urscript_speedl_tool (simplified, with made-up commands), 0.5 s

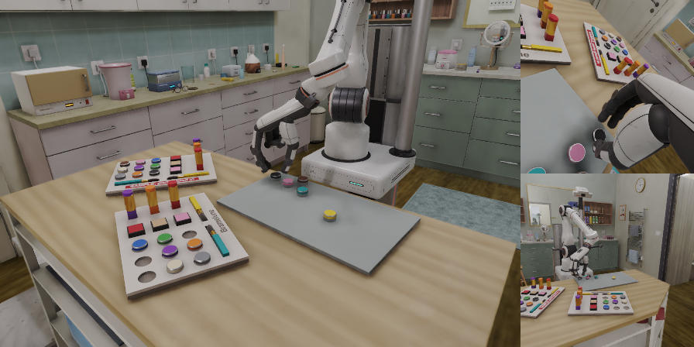R 29 367 881, -1 100 -1, -92 0 40, 33, tips 21 39 176, 34 94 178, 9 94 178, -14 57 94, -31 55 85. Base. Camera 421, -1 40 91, 100 3 0

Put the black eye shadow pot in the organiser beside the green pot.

speedl(in_tool([-0.008, -0.001, -0.001, 0.00, 0.00, 0.00]), a=5)
rq_move(192)
set_thumb([0.000, 0.000, 0.000])
set_index([0.000, 0.000, 0.000])
set_middle([0.000, 0.000, 0.000])
set_ring([0.000, 0.000, 0.000])
set_little([0.000, 0.000, 0.000])
set_base([0.000, 0.000, 0.000])
